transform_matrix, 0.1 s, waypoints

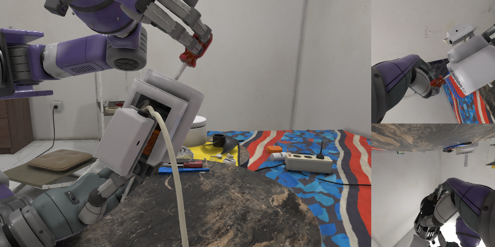R 702 109 240, 55 46 69, -41 88 -26, 75, tips 23 4 124, 21 95 126, 4 94 125, -13 93 122. L 741 169 403, 40 72 -57, -84 54 8, 19, tips 15 -30 124, 23 -64 125, 6 -64 124, -10 -43 55. Camera 960 -124 375, -60 77 -23, 79 62 2
right matrix: 0.729 -0.406 0.551 0.702 0.138 0.876 0.462 0.109 -0.670 -0.261 0.695 0.240; gripper: 0.075; thumb: 0.023 0.004 0.124; index: 0.021 0.095 0.126; middle: 0.004 0.094 0.125; ring: -0.013 0.093 0.122
left matrix: -0.362 -0.841 0.403 0.741 -0.444 0.535 0.718 0.169 -0.820 0.081 -0.567 0.403; gripper: 0.019; thumb: 0.015 -0.030 0.124; index: 0.023 -0.064 0.125; middle: 0.006 -0.064 0.124; ring: -0.010 -0.043 0.055

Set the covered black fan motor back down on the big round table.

right matrix: 0.722 -0.415 0.553 0.702 0.149 0.875 0.462 0.108 -0.675 -0.251 0.694 0.243; gripper: 0.061; thumb: 0.019 0.064 0.106; index: 0.019 0.055 0.122; middle: 0.005 0.075 0.122; ring: -0.012 0.084 0.122
left matrix: -0.229 -0.891 0.393 0.731 -0.394 0.454 0.799 0.163 -0.890 0.028 -0.455 0.406; gripper: 0.004; thumb: 0.015 -0.045 0.120; index: 0.022 -0.054 0.122; middle: 0.006 -0.058 0.123; ring: -0.010 -0.042 0.056
